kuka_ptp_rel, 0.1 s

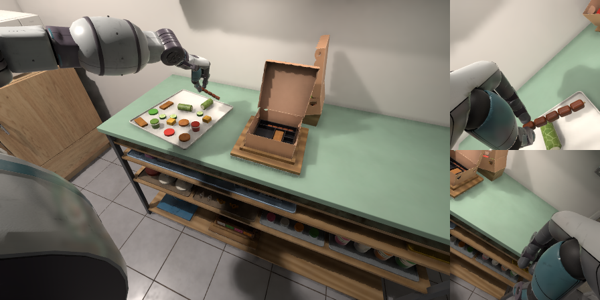R joints 149 81 -97 141 -96 70 -138, 521 -250 292, 0 0 -100, 93 38 1, 22, tips 21 36 153, 30 80 154, 6 79 154. L joints -21 95 43 92 63 -38 33, 742 706 127, 16 14 -98, -97 -19 -18, 0, tips 21 -43 153, 24 -72 155, 9 -54 80. Torso joints 366. Base. Head 44 44. Camera 216 57 539, 52 50 -69, 69 -72 0

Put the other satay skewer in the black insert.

L: PTP_REL {A1 0.16, A2 0.21, A3 -0.06, A4 3.50, A5 -5.61, A6 -1.97, A7 5.88}
